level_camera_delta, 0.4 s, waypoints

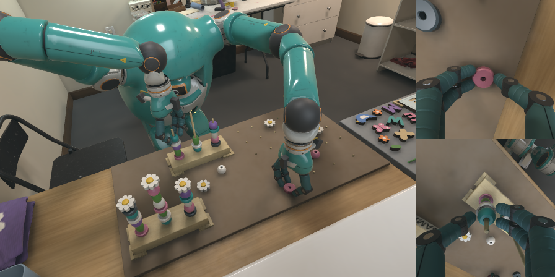R -156 450 547, 0 100 1, 41 -1 91, 27, tips 0 -22 145, 12 22 147, -12 22 147. L 157 553 415, 0 100 0, 48 0 -88, 25, tips 0 20 145, 12 -22 146, -12 -23 146. Base. Camera 581, -8 65 75, 99 12 0

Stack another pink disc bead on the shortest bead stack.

R492457490500500500501t500500500i500501500m500500500 L500485499500499500485t500496499i500504499m500503500 B500500500
